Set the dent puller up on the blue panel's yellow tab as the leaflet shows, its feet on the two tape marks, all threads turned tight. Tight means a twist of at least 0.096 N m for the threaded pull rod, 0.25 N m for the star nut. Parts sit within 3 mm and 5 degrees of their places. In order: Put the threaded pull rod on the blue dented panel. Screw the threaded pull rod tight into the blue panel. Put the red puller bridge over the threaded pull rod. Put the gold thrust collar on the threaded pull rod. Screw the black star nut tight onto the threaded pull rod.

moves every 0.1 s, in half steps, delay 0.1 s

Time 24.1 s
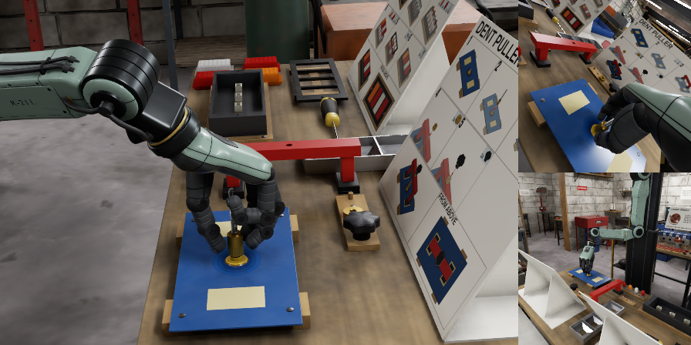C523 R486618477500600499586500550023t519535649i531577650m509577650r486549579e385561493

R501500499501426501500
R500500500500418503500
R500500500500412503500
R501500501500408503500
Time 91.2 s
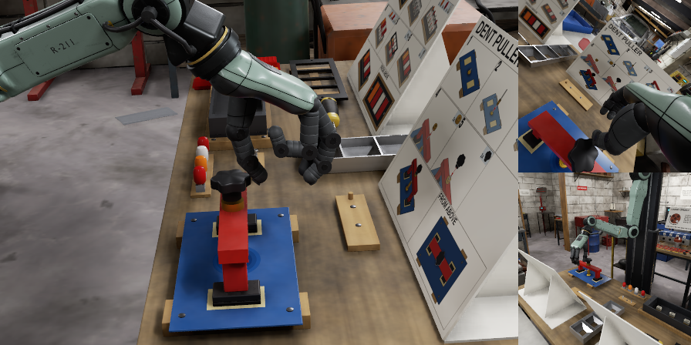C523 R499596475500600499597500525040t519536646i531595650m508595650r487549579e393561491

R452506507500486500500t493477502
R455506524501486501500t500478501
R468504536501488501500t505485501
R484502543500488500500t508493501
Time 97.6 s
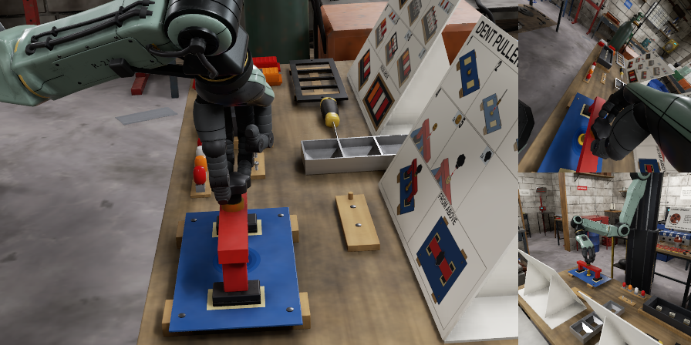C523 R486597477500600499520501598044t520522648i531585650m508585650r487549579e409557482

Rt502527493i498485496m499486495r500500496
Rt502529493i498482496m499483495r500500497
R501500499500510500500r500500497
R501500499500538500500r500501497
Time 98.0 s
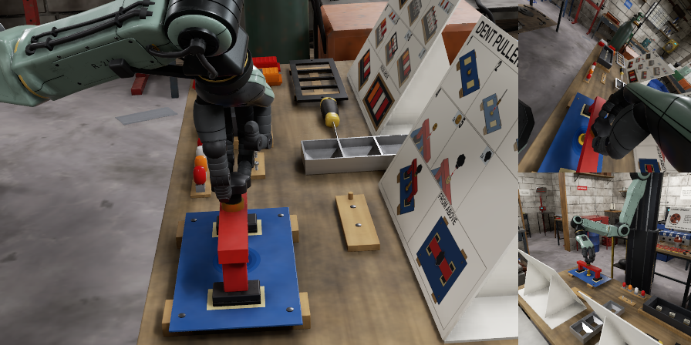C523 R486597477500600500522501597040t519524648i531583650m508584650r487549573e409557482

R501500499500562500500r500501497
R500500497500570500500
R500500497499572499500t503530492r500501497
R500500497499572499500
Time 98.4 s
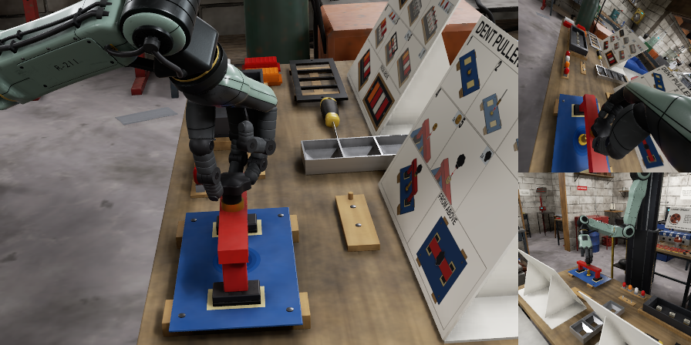C523 R487597477499600500566501575040t519524648i531583650m508584650r487550570e396560488

R499500499500572497500
R499500499499572499500t504530492r500501498
R499500499499570499500
R498500496499568499500
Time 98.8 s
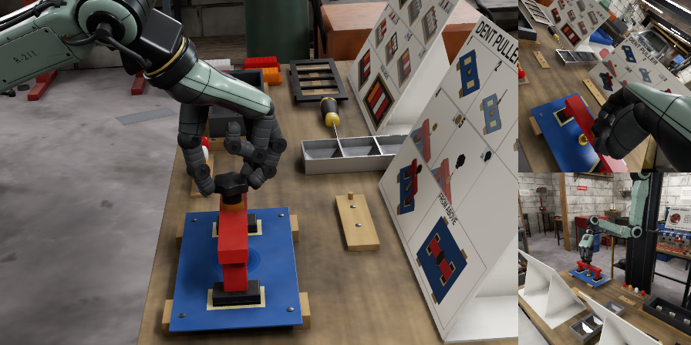C523 R487597477499600500595501530040t518524648i531583650m508584650r486551567e382561494

R497500497499564499500
R497500497499560499500
R497500497500558500500t507530492
R497500497500560500500
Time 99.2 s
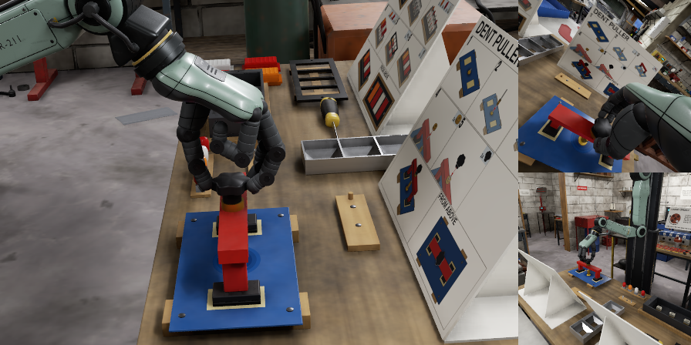C523 R487597477500600500599500485040t516524648i531583650m508584650r486551567e375561496

R497500497499560499500
R496500499497560500500t509530492
R494500497499560501500
R496500496500562500500
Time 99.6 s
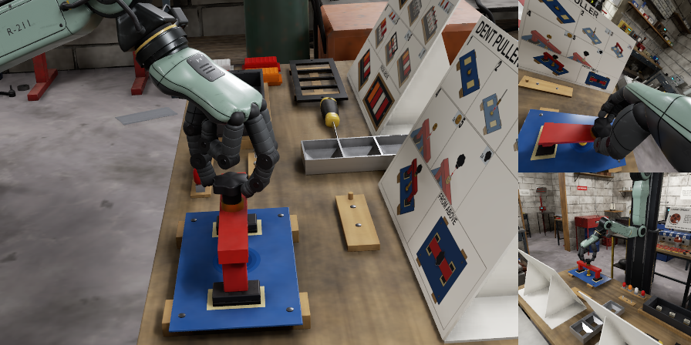C523 R487597477500600500583500444040t516525648i532582650m508585650r486551567e376561495

R496500499500568500500
R496500499500572503500t511530492
R494500497500560503500
R493500499499542501500m499481493
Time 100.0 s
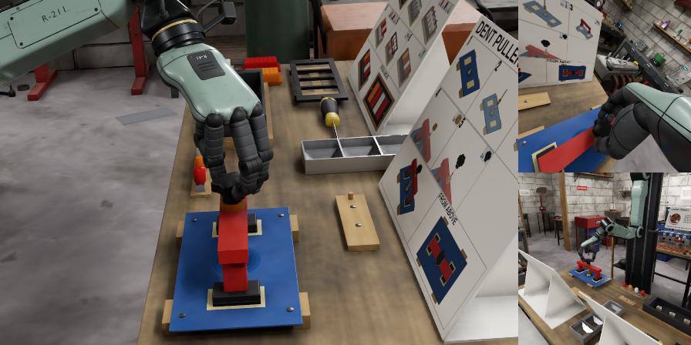C523 R488597477500600500552500415039t517525648i532581650m508585650r486551567e383561495

R491500497499532501500
R490500499501528501500
R492500500501528501500t511529492
R492500500500528503500
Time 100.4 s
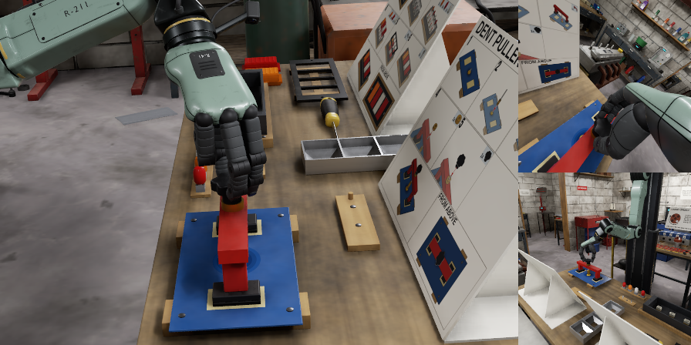C523 R488597477501600500533499405039t517525648i532581650m509585650r486551567e389561495

R492500500500540503500
R492500500500560503500
R492500500500554503500t512529492
hold
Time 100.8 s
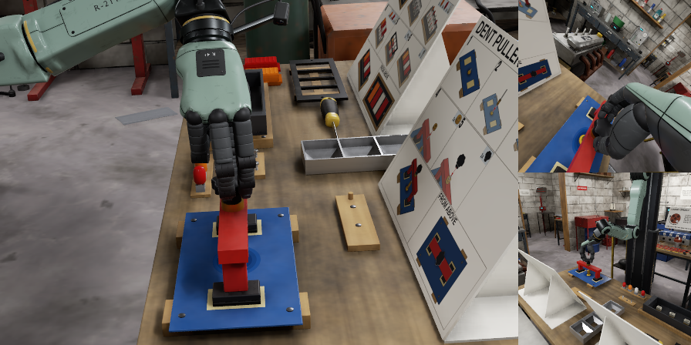C523 R488597477501600499501499400039t518526648i532581650m509586650r486551567e398560497

R490500502501510501500
hold
Rt512527493
Rt506513498i498494498m499491497
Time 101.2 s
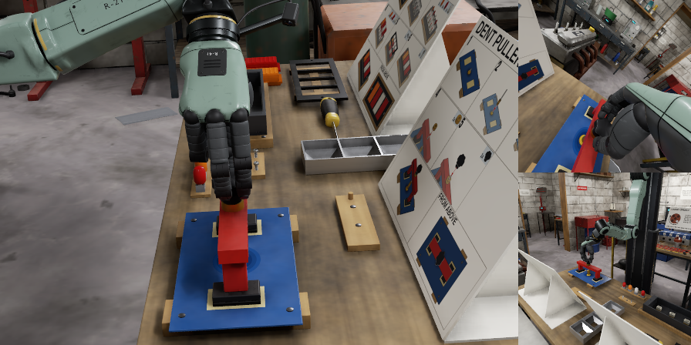C523 R488597477501600500496500400039t519525648i532580650m509585650r486551567e401559497

R489498503t499500500i500501500m500500501
Rm500501500
Rt499500500
R496490502500496500500t499500500i499499500m500500499
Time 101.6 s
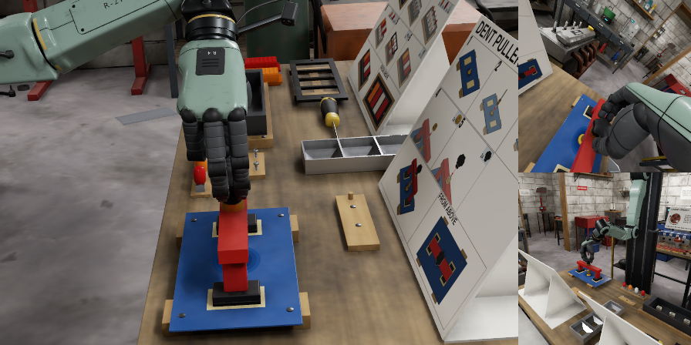C523 R487597477500600500495500400043t519524648i533584650m509588651r486551567e401559497

R499474501500482500500t500499500i499499500m500501500
R499452501500472500500t500495499i499503499m500505499r500499501
R499434501500470500500t501492500i499511499m499507499r500498506
R499436501499470501500t501491500i499513499m499508499
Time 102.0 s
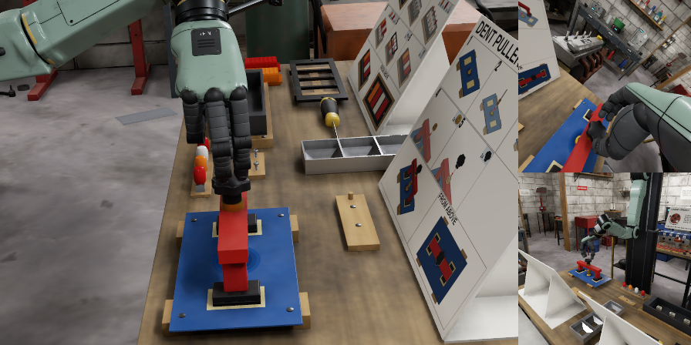C523 R487587477500600500513500401052t518519648i531588650m509592650r487550569e398560497

R500454500499470501500t501496501i500509500m499505500r500499507
R500474500500480500500r500499507
R500490500500492500500r500499506
hold
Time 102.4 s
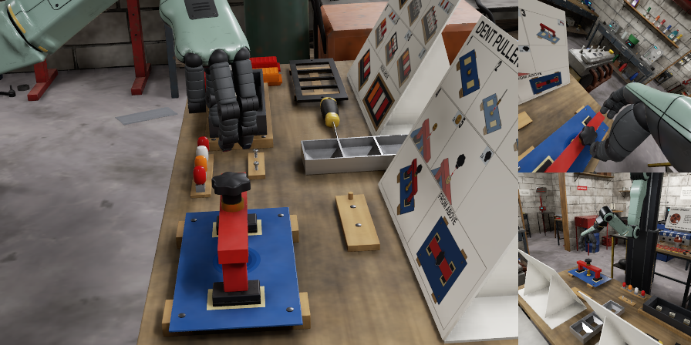C523 R486580477500600499528499404063t519515649i531597650m508597650r487549577e397560496

hold
R500500500r500500501
hold
hold
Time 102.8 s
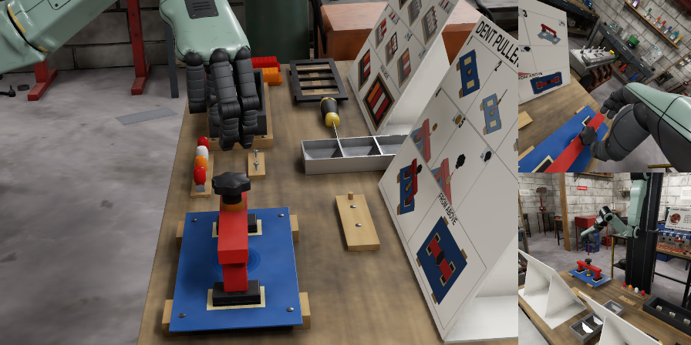C523 R487580477500600499528499404063t519515649i531597650m508597650r487548580e397560496

hold
hold
hold
hold
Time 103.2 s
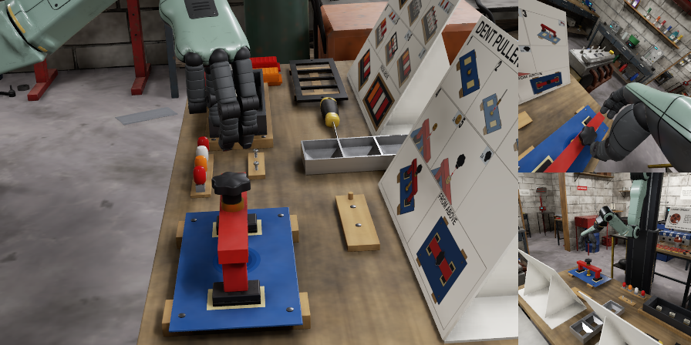C523 R487580477500600499528499404063t519515649i531597650m508597650r487548580e397560496

done
